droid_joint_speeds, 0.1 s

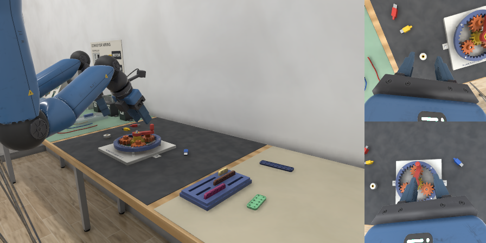R joints -18 -5 119 -9 -81 -164, 502 -118 128, 56 1 -83, 2 -100 0, 42. L joints -6 8 107 9 -98 155, 530 136 119, 27 -18 -94, -55 -83 0, 53. Torso joints 717. Base. Camera -119 -811 360, 75 61 -26, 63 -78 -4

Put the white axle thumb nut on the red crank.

[0.56, -0.12, 0.22, 0.07, -0.22, 0.02, 0.55, -0.18, 0.24, -0.43, -0.36, -0.34, 0.12, 0.44, 0.000, 0.000, 0.000, 0.00]
